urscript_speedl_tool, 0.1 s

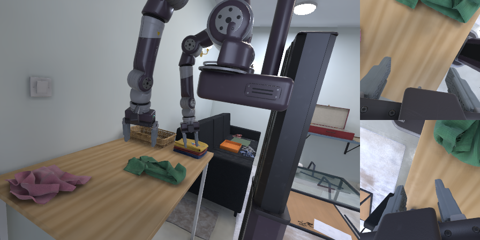R 103 300 885, 23 97 -3, -97 22 -10, 50. L -118 220 622, 4 97 25, 99 0 -15, 94. Base. Camera 463, 3 19 98, 99 -14 0

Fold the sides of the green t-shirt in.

speedl(in_tool([0.010, 0.065, -0.009, -0.31, 0.23, 0.50]), a=5) # right
rq_move(119) # right
speedl(in_tool([0.000, 0.000, 0.000, 0.00, 0.00, 0.00]), a=5) # left
rq_move(0) # left
set_base([0.000, 0.000, 0.00])
